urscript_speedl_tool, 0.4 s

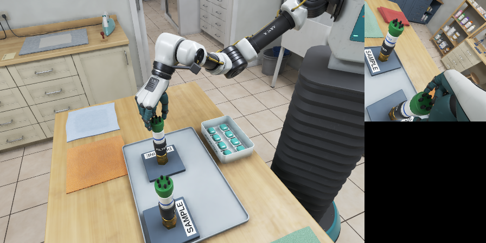R -99 450 550, -1 100 1, -62 1 -78, 31, tips 15 15 124, 15 79 126, 7 44 73, -10 41 65, -22 40 57. Base. Camera 656, -3 64 77, 100 5 0

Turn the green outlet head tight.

speedl(in_tool([0.001, 0.003, 0.000, 0.00, 0.01, -1.67]), a=5)
rq_move(171)
set_thumb([0.000, 0.000, 0.000])
set_index([0.000, 0.000, 0.000])
set_middle([0.000, 0.000, 0.003])
set_ring([0.000, -0.003, 0.001])
set_little([0.000, 0.000, 0.003])
set_base([0.000, 0.000, 0.000])
